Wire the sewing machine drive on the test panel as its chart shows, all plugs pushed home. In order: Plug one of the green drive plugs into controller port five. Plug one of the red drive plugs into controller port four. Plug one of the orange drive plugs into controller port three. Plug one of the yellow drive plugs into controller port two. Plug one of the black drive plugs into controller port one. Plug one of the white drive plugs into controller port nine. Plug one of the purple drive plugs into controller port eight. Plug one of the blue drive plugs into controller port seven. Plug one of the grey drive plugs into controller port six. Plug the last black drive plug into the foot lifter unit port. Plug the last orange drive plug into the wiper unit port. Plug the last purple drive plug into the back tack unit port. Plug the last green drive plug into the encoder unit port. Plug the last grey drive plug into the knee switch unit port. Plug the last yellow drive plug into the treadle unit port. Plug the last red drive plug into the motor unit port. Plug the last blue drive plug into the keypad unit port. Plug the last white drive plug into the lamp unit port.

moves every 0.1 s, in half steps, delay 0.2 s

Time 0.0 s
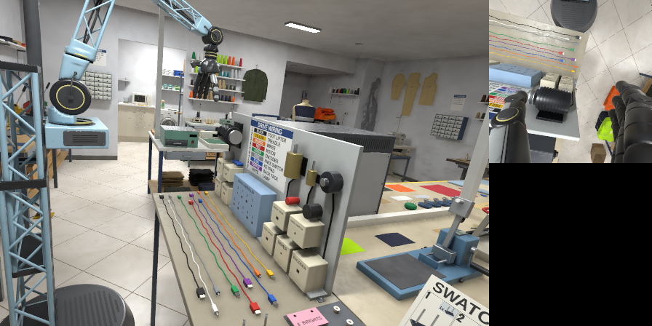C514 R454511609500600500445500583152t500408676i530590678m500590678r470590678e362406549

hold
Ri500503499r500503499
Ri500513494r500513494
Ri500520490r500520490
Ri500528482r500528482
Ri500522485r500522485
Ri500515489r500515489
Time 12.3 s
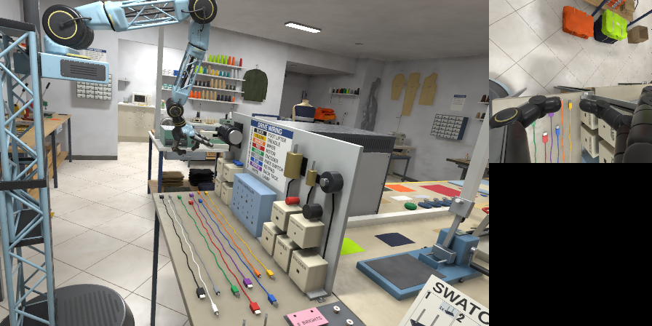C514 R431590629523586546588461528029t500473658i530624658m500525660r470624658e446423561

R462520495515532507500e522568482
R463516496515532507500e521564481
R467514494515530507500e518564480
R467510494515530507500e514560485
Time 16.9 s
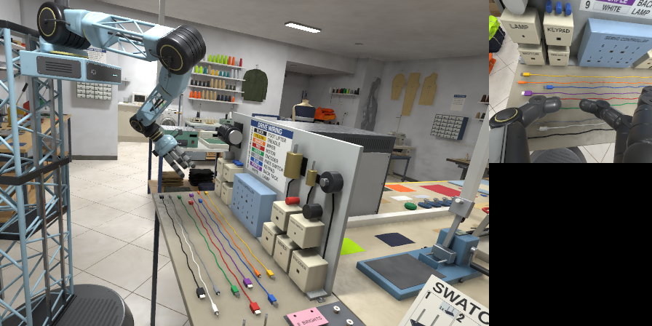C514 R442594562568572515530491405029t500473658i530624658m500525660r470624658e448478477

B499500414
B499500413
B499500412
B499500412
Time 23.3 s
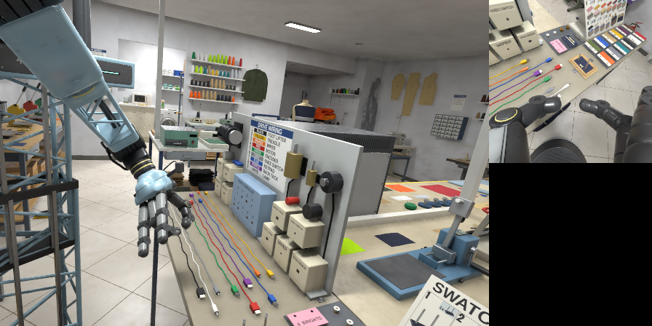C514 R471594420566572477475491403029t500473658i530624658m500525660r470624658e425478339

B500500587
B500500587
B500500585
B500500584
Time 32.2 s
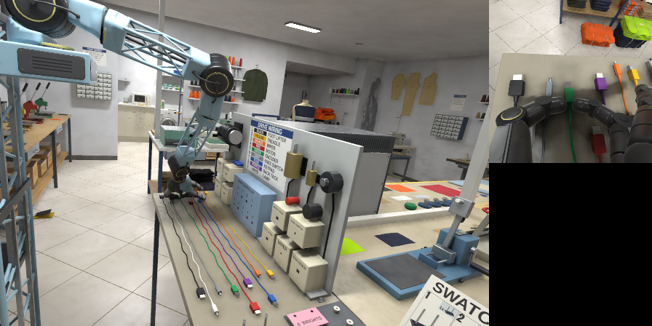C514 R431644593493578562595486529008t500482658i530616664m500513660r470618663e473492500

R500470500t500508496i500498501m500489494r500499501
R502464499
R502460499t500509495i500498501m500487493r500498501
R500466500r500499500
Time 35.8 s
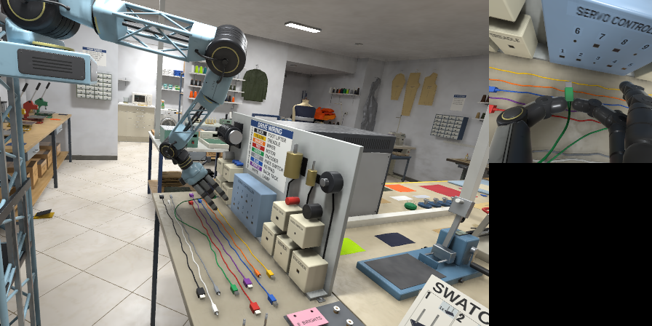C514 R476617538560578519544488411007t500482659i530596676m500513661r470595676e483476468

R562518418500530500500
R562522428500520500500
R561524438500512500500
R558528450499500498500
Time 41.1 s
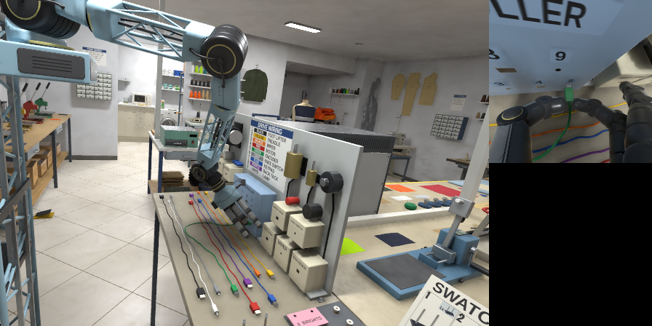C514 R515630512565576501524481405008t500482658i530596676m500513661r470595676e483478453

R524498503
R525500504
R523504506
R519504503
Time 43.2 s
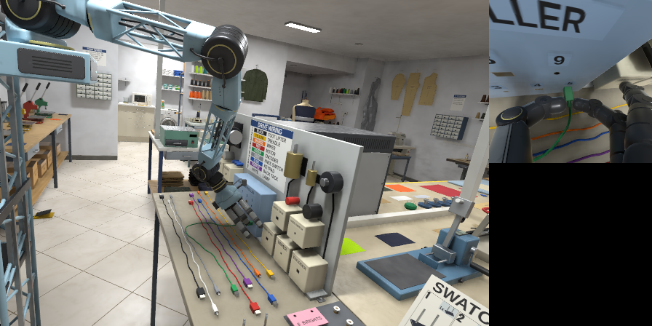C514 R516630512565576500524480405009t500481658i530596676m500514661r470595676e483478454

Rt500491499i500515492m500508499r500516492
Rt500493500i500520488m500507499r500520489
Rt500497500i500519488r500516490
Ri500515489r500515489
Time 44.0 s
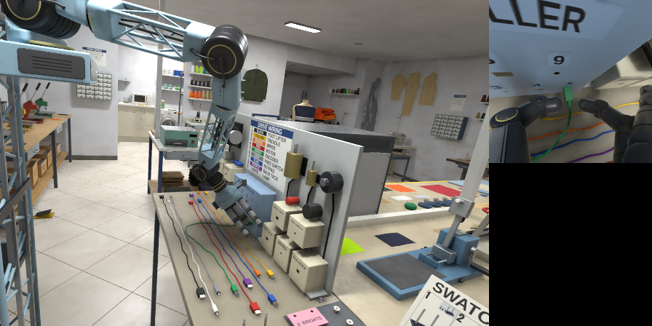C514 R516630512565576500524480405025t500475658i530622659m500523660r470622659e483478454

hold
R497492500
R490478500
R480468489500504500500
R469462470500510500500
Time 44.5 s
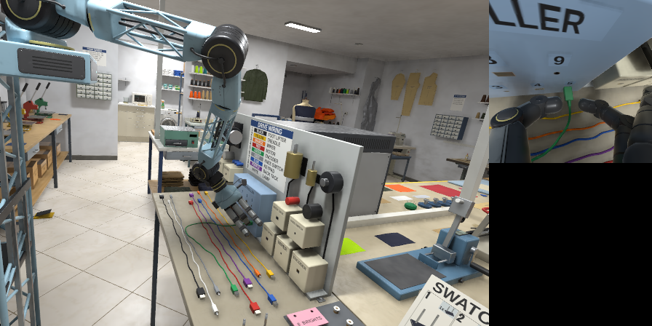C514 R516629512565576500524480405025t500475658i530624657m500523660r470624658e483478454

R462464446500516500500e499482460
R457464425500524497500
R463468409500532497500
R474474403500536497500
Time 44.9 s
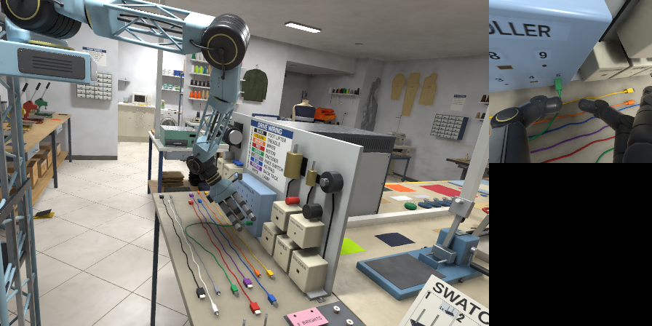C514 R509622505565576495516480403025t500475658i530624657m500523660r470624658e483473449

R492484408499538498500
R510492413499540498500
R524498420499542498500
R531502422499542498500e491510460
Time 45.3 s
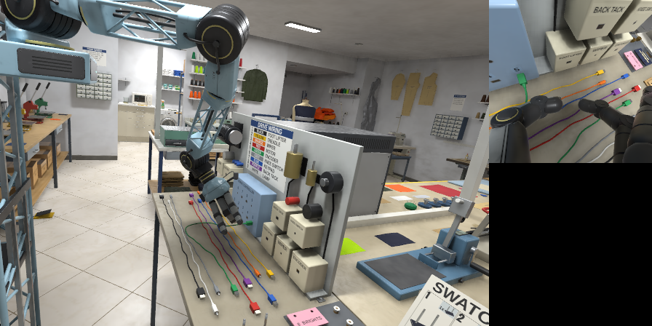C514 R505617486563575480492481402025t500475658i530624657m500523660r470624658e482471438

R533504426498540497500e491516462
R535504424498540497500
R535504427499540498500
R536504426499540498500
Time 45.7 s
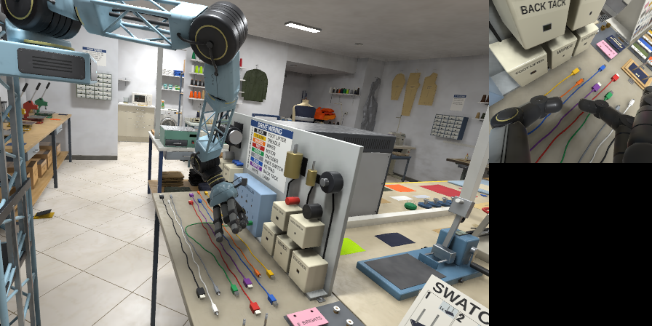C514 R511617470556574463464481409025t500475658i530624657m500523660r470624658e480472429

R535504427499540498500
R535504424498540497500
R536506426498540497500e489520471
R536510426499540498500e489528474
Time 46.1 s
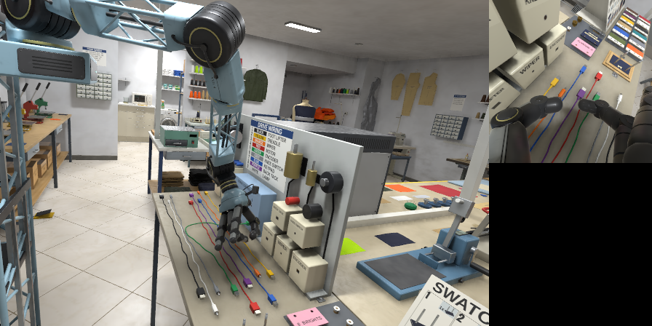C514 R518618455545573448440481422025t500475658i530624657m500523660r470624658e479474423

R537520428499540498500e488532476
R540532428499538498500e492544491
R538548435499534498500e491558497
R536552443498530497500e490562502
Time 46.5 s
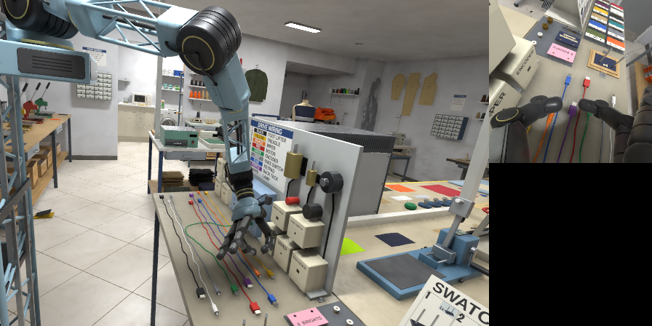C514 R526621439529572437420482442025t500475658i530624657m500523660r470624658e477479418

R526548457499524498500
R519536472499516498500
R512520486499508498500
R505510494
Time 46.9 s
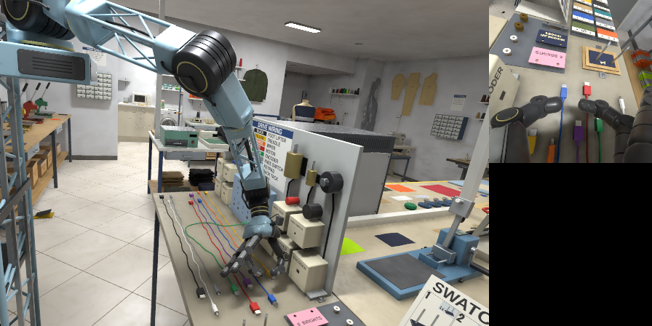C514 R532631428516571432410482460025t500475658i530624657m500523660r470624658e475491419

hold
hold
hold
R503512498
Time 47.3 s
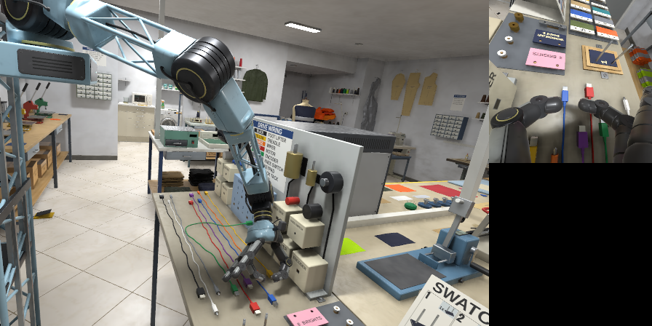C514 R533633427515571431409482462025t500475658i530624657m500523660r470624658e474494420

R507526493
R509538492
R508540494
R503534498
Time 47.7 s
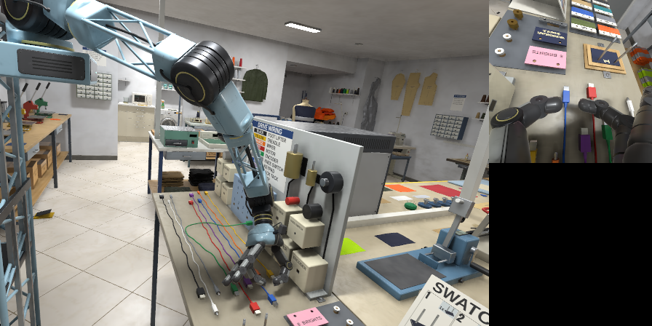C514 R534637426515571431409482462025t500475658i530624657m500523660r470624658e474497421

R502526499
R502514499
R499506498
R499500498
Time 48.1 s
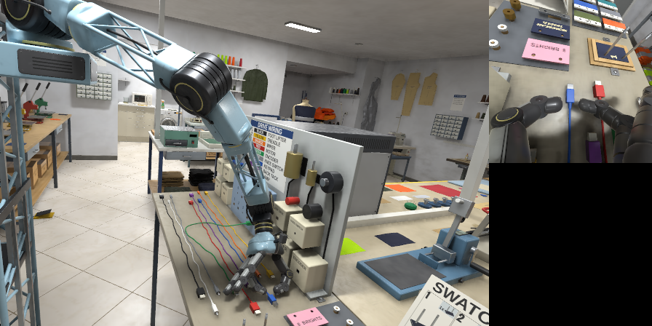C514 R535643425515571431409482462025t500475658i530624657m500523660r470624658e473503423

hold
hold
R499498498t500504500m500496500
R499498498500502500500t500505500m500495500
R499498498m500495500
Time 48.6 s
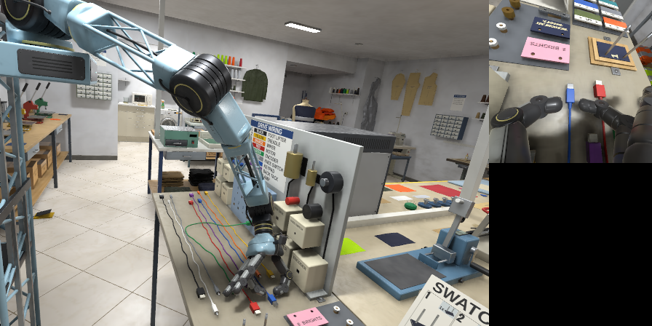C514 R535643425516571431409482462025t500475658i530624657m500523660r470624658e473503424

Rt500504500m500495500
Rt500503500m500495500
R500498500t500503500m500495500
Rt500504500m500495500
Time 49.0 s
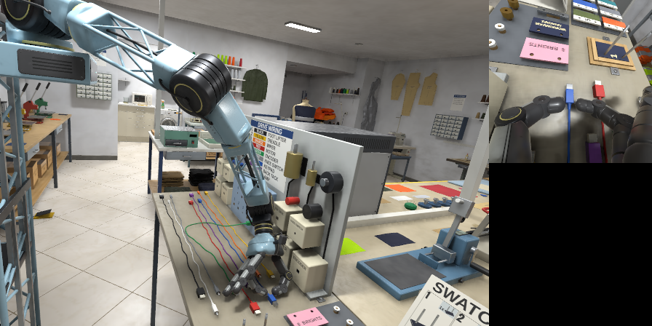C514 R535643425515571431409482463016t500479658i530624657m500518660r470624658e473503423

Rt500504500m500495500
Rt500504500m500498500
Rt500505496i500498501m500489493r500499501
R500494500t500512491i500495504m500479485r500496504
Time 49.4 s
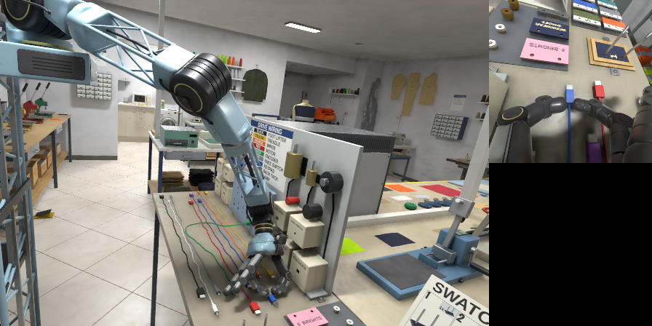C514 R535643425515571431409482462008t500482659i530624657m500514661r470624658e473503423

R500486500t500517487i500493506m500471478r500492507
R500474500i500492506r500491507
R500466500t500519488i500492506m500470479r500492506
R502460499i500492506r500492506
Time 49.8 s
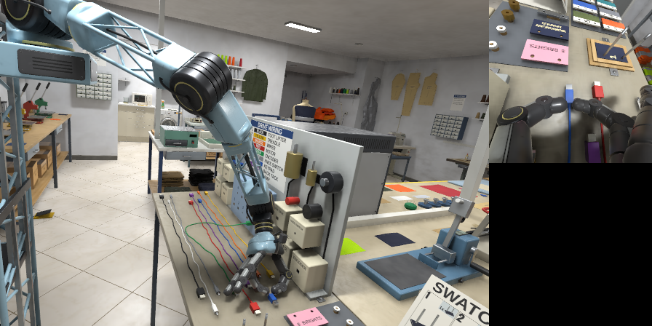C514 R535641425515571431409482462008t500483658i530620661m500513660r470621661e473502423

R500462500i500492505r500492505
R500470500i500492505r500492505
R500478500t500519487i500492505
Ri500492505r500494504
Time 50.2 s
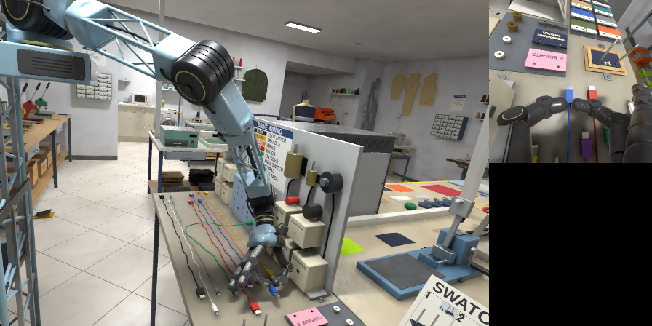C514 R535634425515571431409483462007t500483659i530611668m500513661r470611668e474495420

R500496500i500492505r500494503
hold
hold
R488500496502504503500i500499500r500497501
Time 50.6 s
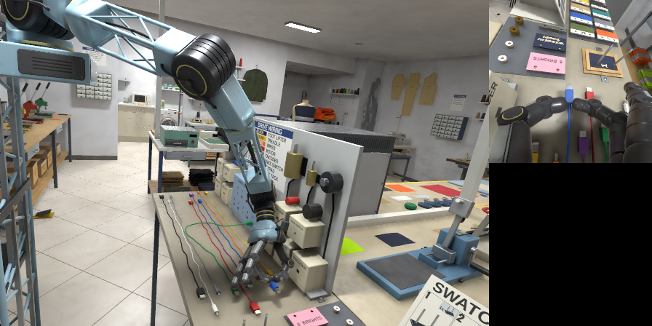C514 R535632425515571431409483462007t500483659i530601674m500513661r470603673e475493419

R472502491506506505500r500496502
R450502481511512509500e483494451
R436504474514516512500i500498501r500496501e477494438
R423506470517520515500e473494429
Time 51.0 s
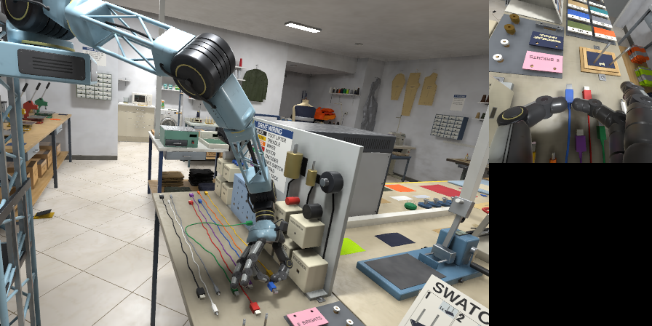C514 R532632424512572432409481464007t500483659i530598675m500513661r470598675e474492417

R417508472519520516500e469494427
R422510472517520515500
R431516475516518513500
R454526483511512509500
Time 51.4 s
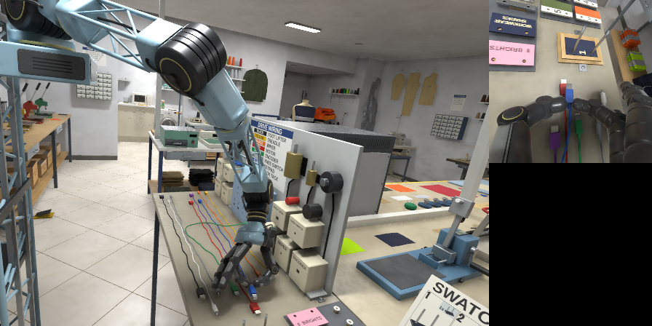C514 R518633419498580439407477473007t500483659i530596676m500513661r470594676e469491404

R477530492506506505500
R492530499
R500524500500502500500
R500514500
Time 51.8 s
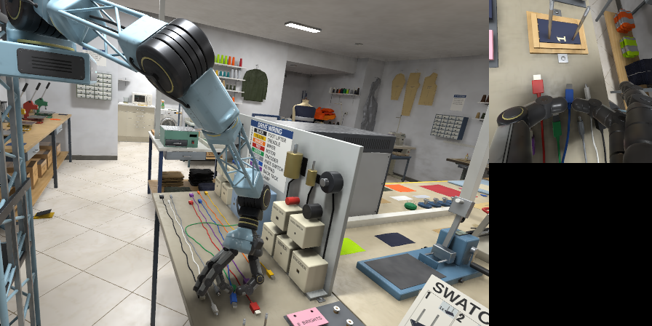C514 R507638415488584447406473479007t500483659i530596676m500513661r470594676e464493396

hold
hold
R500500500
hold
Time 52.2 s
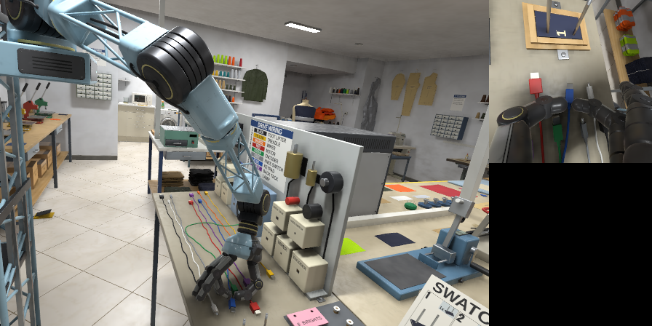C514 R507641415487584447406473480007t500482659i530596676m500513661r470594676e464496397

hold
R501500502
Rt500515490i500499500m500477485
Rt500505497i500499500m500491496
Rt500499500i500501500m500500501
Ri500501500m500501500
Rt500498500
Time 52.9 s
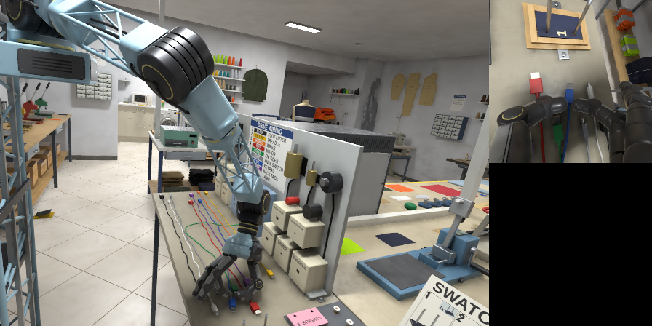C514 R507641415487584447406473480007t500482659i530595676m500512661r470594676e464496397

Rm500502499
Rt500497500i500509495m500504500r500510495
R499500498t500495499i500516491m500507499r500516492
Rt500492499i500521487m500509499r500522488
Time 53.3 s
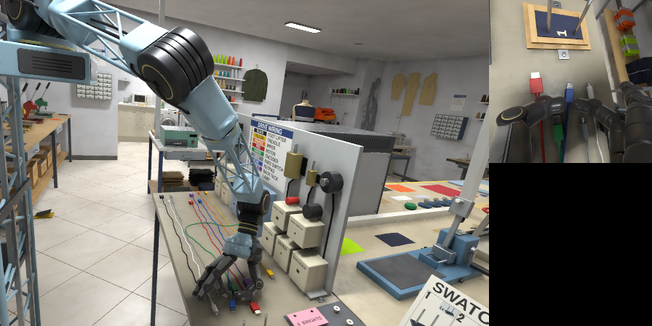C514 R508641415487584447406473480009t500481659i530596676m500513661r470594676e464496397

Rt500494499i500519487m500508499r500517490
Ri500511491m500505500r500514490
Ri500508493r500509492
hold
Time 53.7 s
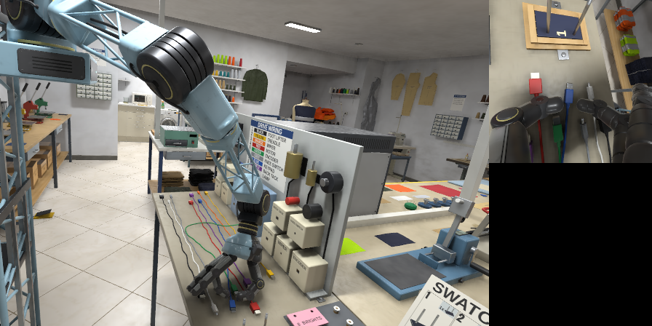C514 R507641415487584447406473480023t500475658i530616664m500522660r470615665e464496397

Ri500504497r500504497
hold
Rr500501499
hold
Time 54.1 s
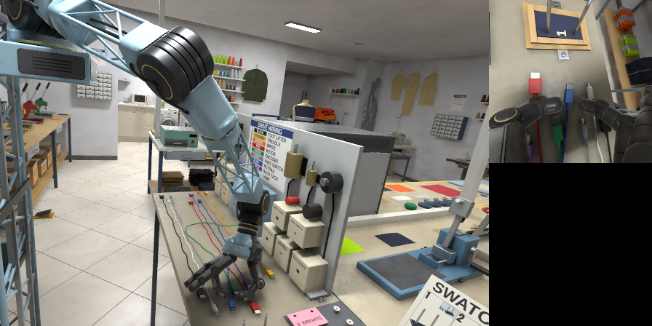C514 R507641415487584447406473480027t500474658i530624658m500524660r470623658e464496397

hold
R500496500
R500484500
R500472500
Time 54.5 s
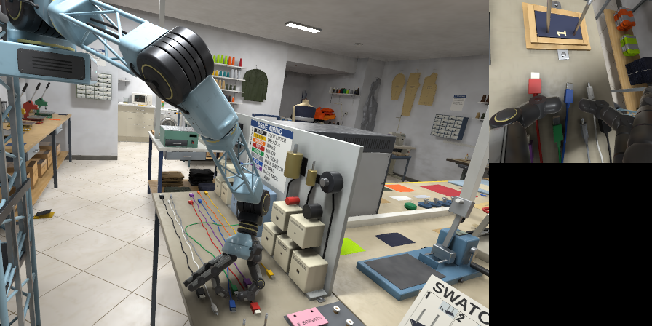C514 R507641415487584447406473480027t500473658i530625657m500524660r470624657e464496397

R500468500
R498472501
R500482500
hold
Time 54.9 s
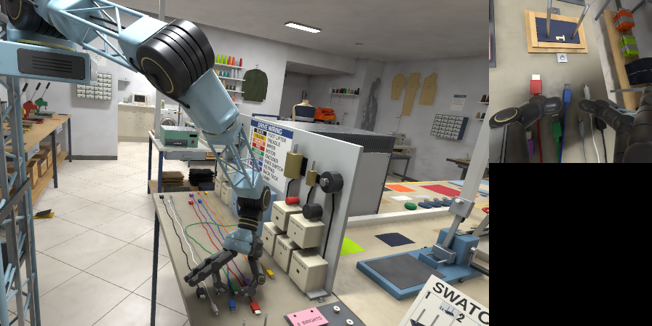C514 R507637415488584447406473480027t500473658i530625657m500524660r470624657e464492396

hold
hold
R495492496496498498500t500499500m500502500e495498493
R491484494493496493500e497490492
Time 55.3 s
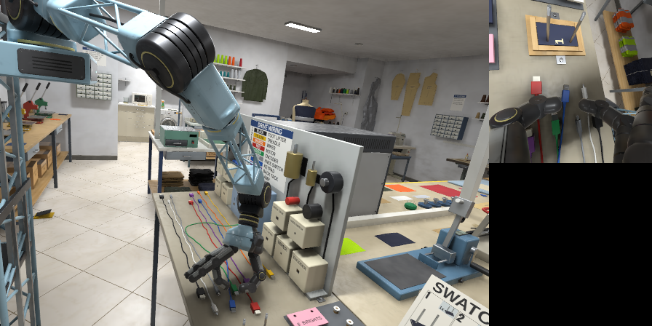C514 R507635415487584447406473480027t500473658i530625657m500524660r470624657e464490395

R492476491488496489500e504478499
R500476493485494486500
R526486502481494484500
R550502512480494482500
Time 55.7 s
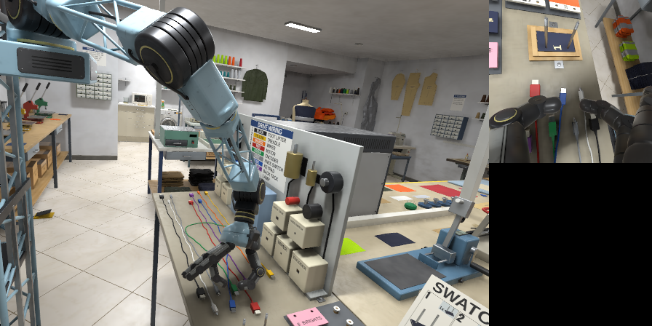C514 R506631414493581442405477479030t500473658i530625657m500525660r470624657e464488394

R561514521483494485500
R557518519486494488500
R544514514492496491500
R528510509494498495500
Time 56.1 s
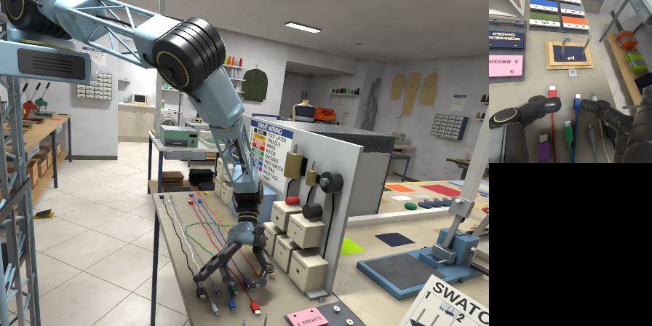C514 R516632416504574433404484477030t500473658i530625657m500526660r470624657e469489403

hold
R506502505
hold
hold
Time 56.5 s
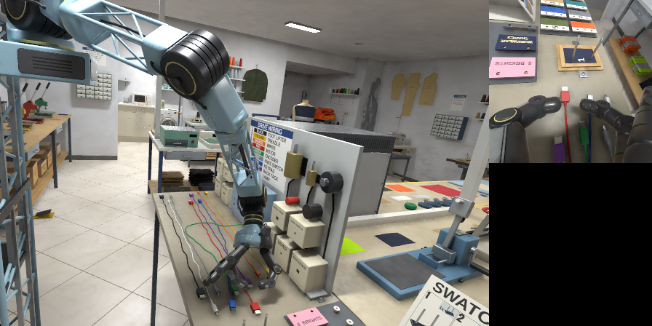C514 R521633417507571430404486477030t500473658i530625657m500526660r470624657e471493410

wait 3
R499500498
hold
R499500498
hold
hold
R504512495
R508526490
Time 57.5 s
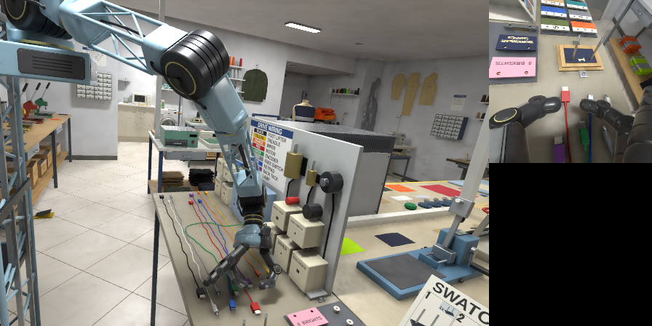C514 R521633417507571430404487477030t500473658i530625657m500526660r470624657e471493410

R506538488
R505538489e491536504
R503532493
R500526497
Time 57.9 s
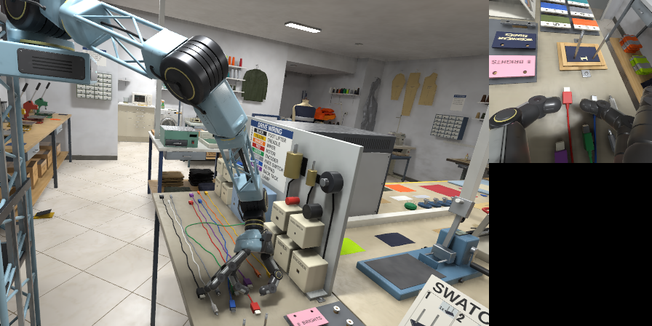C514 R522638416507571430404487477030t500473658i530625657m500526660r470624657e471497412

R502514499
hold
R500500500
hold
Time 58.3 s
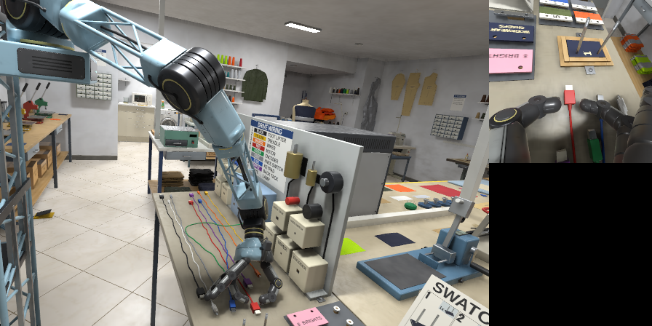C514 R523643415507571430404486477030t500473658i530625657m500526660r470624657e469502413

hold
hold
hold
hold
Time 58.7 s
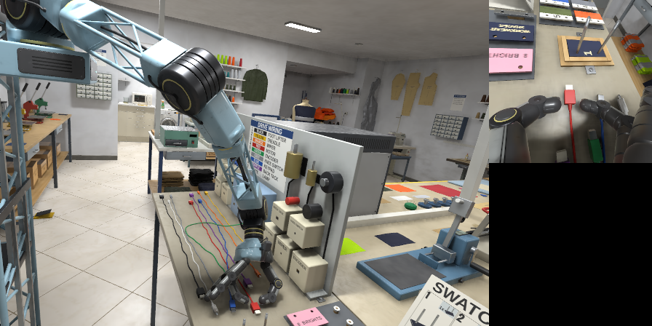C514 R523643415507571430404487477030t500473658i530625657m500526660r470624657e469502413

R501500502
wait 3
R498498501t500504500m500497500
Rt500506500m500495500
hold
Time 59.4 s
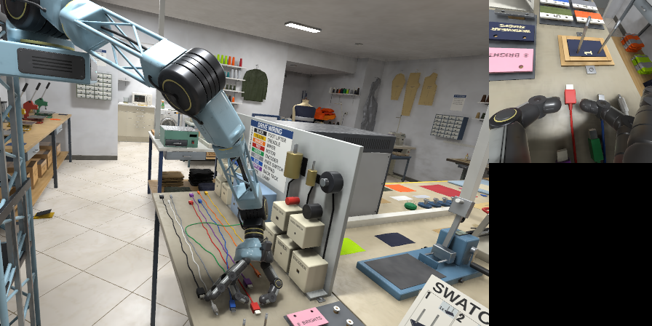C514 R523643415507571430404487477030t500473658i530625657m500526660r470624657e470502413

Rm500495500
Rt500502500m500495500
Rt500502500m500495500
Rt500503500m500495500
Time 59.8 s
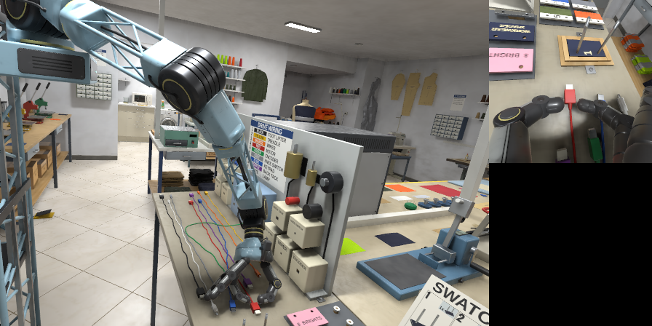C514 R523643415507571430404487477020t500478658i530625657m500521660r470624657e470502413

Rt500504500m500495500
Rt500504500m500500501
Rt500502498m500495497r500499501
R500494500i500498502r500497503
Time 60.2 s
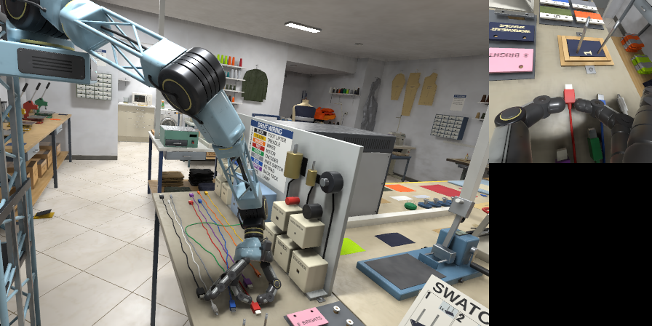C514 R523643415507571430404487477013t500480658i530625657m500516660r470624657e470502413

R500486500t500502498i500497502m500493496
R500472500t500504498i500497503m500492497r500495504
R500464500i500497502m500492497r500494505
R502460499t500505498i500494504m500491496r500494505
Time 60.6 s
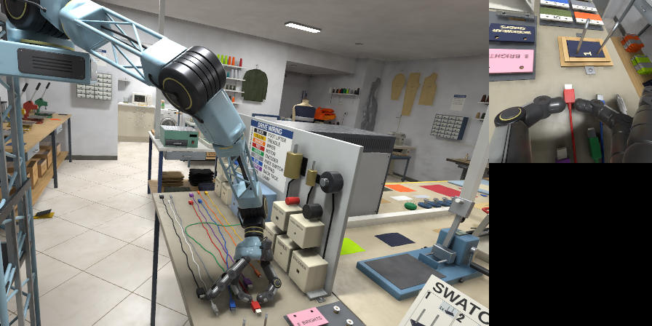C514 R523642415507571430404487477013t500480658i530623659m500516660r470623659e470501413

R500464500
R501470502t500506497i500495504m500490495r500496503
R500480503
R500490500t500507497i500497503m500489494r500497502
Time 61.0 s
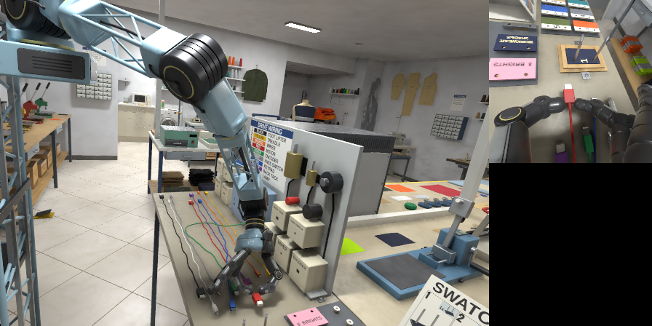C514 R523635415508571430404487476013t500480658i530617663m500516661r470616664e471494410

Rt500507496i500497502m500488493
Rt500508496i500497502m500487493r500497502
hold
Rt500509496i500498501m500486492r500497502
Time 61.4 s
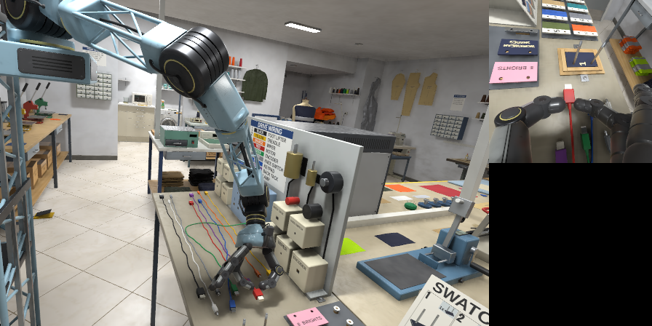C514 R523632415507571430404487477013t500480658i530614666m500516661r470613666e471492409

Rt500509495i500497502m500485491
R500496503500496500500
R499492508500490500500t500510494i500498502m500483490r500498501
R499484513500482500500
R498478518500476500500t500511494i500498501m500482489r500497502
